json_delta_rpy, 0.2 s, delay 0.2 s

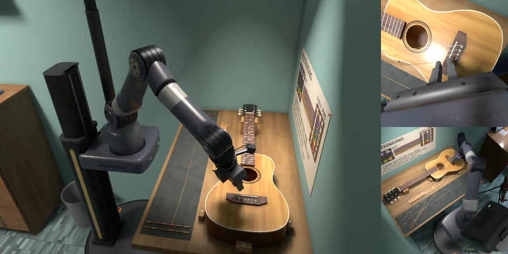R 562 -264 135, 29 25 -92, 65 -76 0, 15. Base. Camera 568 -975 816, -18 82 -54, 98 19 -4

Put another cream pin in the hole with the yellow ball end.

{"arm": {"position": {"x": -9.5, "y": 43.7, "z": -3.4}, "rotation": {"roll": -1.9, "pitch": 2.1, "yaw": -1.0}}}
